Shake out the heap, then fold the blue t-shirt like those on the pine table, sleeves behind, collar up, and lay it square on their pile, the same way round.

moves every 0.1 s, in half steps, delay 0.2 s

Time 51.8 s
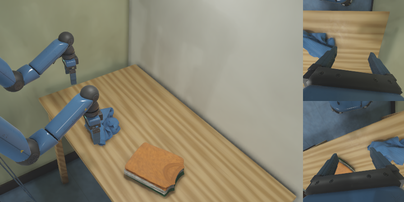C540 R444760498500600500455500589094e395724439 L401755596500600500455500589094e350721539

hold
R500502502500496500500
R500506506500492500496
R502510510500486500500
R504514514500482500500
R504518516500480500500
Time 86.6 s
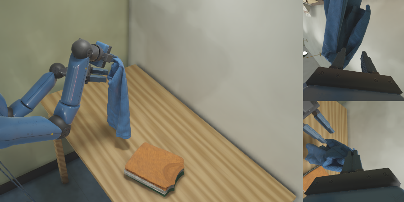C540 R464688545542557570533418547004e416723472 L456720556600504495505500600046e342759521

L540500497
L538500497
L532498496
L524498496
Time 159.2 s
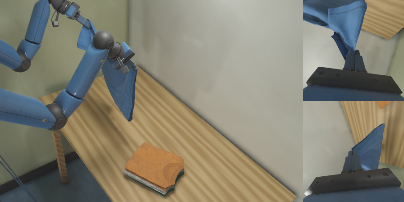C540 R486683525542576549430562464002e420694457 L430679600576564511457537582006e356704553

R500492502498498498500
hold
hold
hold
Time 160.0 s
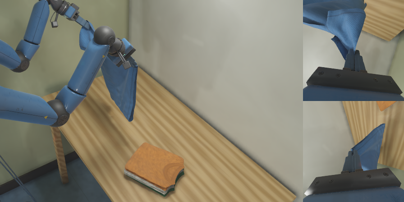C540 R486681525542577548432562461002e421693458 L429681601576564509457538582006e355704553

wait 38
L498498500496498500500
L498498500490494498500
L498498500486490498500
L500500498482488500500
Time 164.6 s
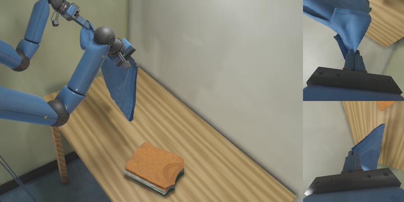C540 R486681526542577548432562461002e421693459 L429680601576565506449553568006e355703554

R498498500 L498498498472480498500
L500498500470480498500
R498496500 L500498500468480498500
L500498498466478498500
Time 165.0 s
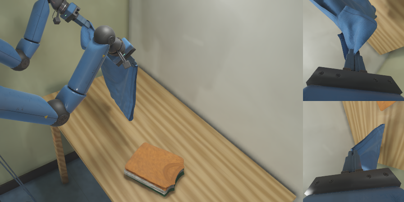C540 R486680526542577548432562461002e421692459 L429680601576564504442567546006e355703555

L500498498466478496500
R500496498 L498496500466478496500
L498496500464476498500
L500496500464476498500
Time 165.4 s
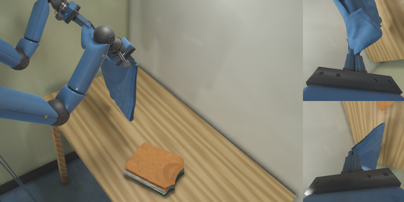C540 R486680526542577548432562461002e421692459 L429680601578563500438577517006e354702556

R500498500 L500498498464476498500
L498498500464476498500
R498496500 L500496500466476498500
R498496500 L500496500466478498500
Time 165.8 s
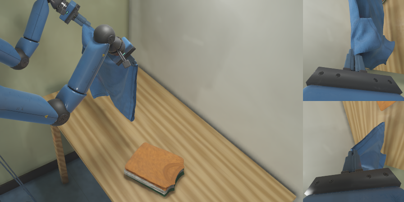C540 R486679526542577548432562461002e421692459 L429680601579561497440578483006e353702556

L500496498466478496500
R500498500 L500496500466478496500
L500498500468478498500
R498498500 L498498500470480498500
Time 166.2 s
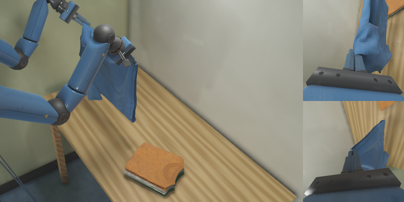C540 R486679526542577548432562461002e421692459 L429679601582558496447571454006e353703556

R498498500 L498498500472480498500
L500496500472482498500
L500496500474484498500
R500498498 L500498500478484498500
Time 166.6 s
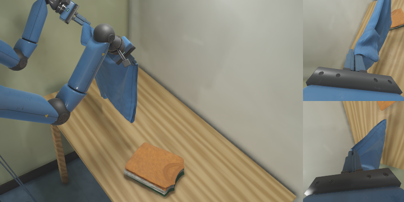C540 R486679526542577548432562461002e421692459 L429679601583555495457559431006e352703556

R500496500 L498498500480486500500
L500496500482488500500
L500498500484490498500
L500500500488492498500
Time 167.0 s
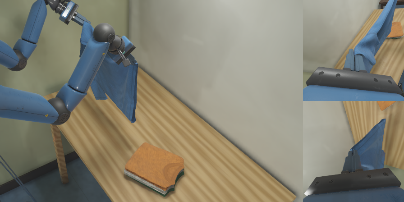C540 R486678526542577548432562461002e421691460 L429678601584554496466547419006e351704556

L498498500
hold
hold
hold
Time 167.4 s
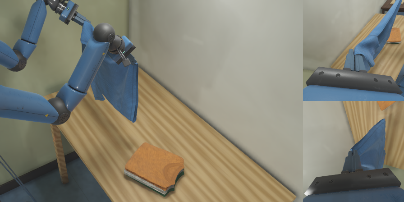C540 R486678526542577548432562461002e421691460 L429678601585553496469543415006e351704555

hold
hold
hold
hold
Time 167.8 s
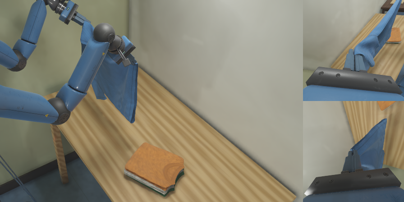C540 R486678526542577548432562461002e421691459 L429678601585553496469543415006e351704555

hold
hold
hold
hold
